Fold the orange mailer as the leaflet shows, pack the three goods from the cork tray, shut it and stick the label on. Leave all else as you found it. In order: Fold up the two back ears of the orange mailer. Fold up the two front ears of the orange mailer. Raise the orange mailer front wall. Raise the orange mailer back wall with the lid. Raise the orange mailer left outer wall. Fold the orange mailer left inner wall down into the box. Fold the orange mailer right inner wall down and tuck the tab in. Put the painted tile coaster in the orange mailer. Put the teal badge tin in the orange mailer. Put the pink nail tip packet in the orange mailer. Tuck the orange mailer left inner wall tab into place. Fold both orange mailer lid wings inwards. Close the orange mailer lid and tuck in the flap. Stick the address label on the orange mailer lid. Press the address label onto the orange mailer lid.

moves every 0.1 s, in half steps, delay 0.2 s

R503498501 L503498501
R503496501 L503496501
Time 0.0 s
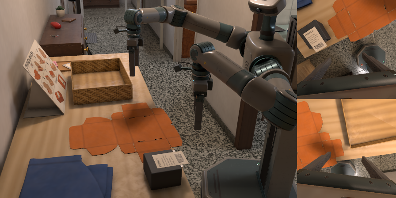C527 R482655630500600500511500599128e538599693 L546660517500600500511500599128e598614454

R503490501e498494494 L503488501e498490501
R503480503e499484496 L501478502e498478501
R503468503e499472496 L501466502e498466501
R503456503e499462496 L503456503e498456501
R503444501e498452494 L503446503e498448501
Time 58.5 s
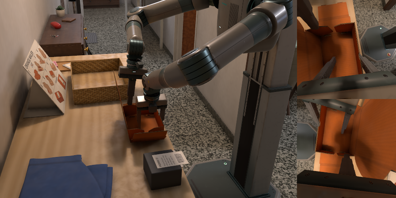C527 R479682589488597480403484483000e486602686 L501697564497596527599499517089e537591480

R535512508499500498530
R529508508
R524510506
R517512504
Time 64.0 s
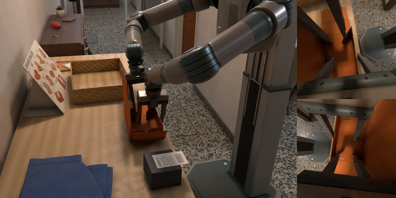C527 R492684583512598482402509483057e486606680 L502686564495596527599501517090e537584477

L508440460504468488493e535464458
L509468447505458485500e543484457
L506480440505454485491e547488456
L506482440505454485500
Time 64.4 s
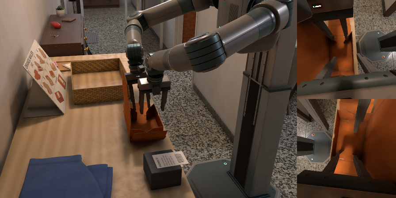C527 R492684583512598482402509483057e486605680 L504674559495596528595495532083e542576470

L506482440505454485491
L506482440505454485500
L506482440505454485491
L506484440503454486500
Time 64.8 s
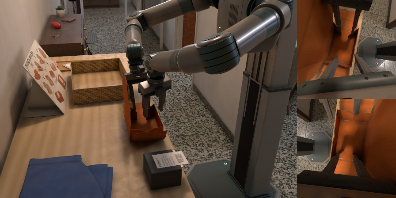C527 R492684583512598482402509483058e486605680 L504671548496596529583487555066e550575463

L505484440503454486492
L505486440503454486500
L502486439505454485491
L501490437505454485500e544488474
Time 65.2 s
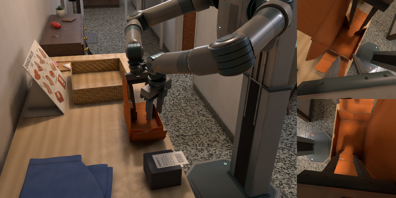C527 R492684583512598482402509483058e486605680 L505668538496595530564480574049e558573457

L500492435504454483491
L500494435504454483500
L499494438505454485492
L499494436503454486500
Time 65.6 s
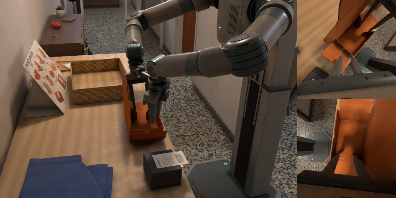C527 R492684583512598482402509483058e486605680 L505666526496595532538472588023e566571453

L500494435503454486492
L500496435503454486500
L499500438505454485493
L493524455505456485500
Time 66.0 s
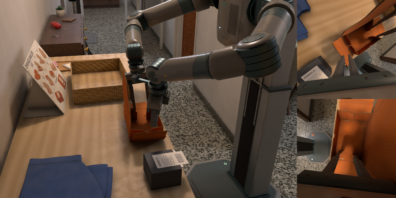C527 R492684583512598482402509483058e486605680 L505666517495594533515468594015e573571449

L487546473503458486494e493520505
L483562505502468489500e473524513
L481558529502476493500e459526520
L484530547e462512517
